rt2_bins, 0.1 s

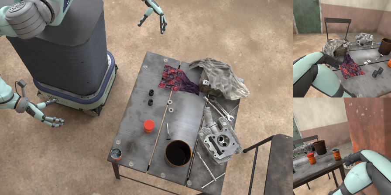R 213 -435 106, 67 54 -50, 67 -73 10, 81, tips 13 -10 103, 18 89 104, 3 90 105. L 449 12 174, -3 -75 -66, -99 -4 10, 81, tips 13 10 103, 18 -89 104, 3 -89 105. Camera 589 -713 1198, -6 38 -92, 95 30 6

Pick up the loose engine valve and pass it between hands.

0 128 128 128 128 128 128 6 128 128 128 127 128 128 128 112 126 128 128 128 128 128 128 0 128 128 128 128 128 128 128 128 128
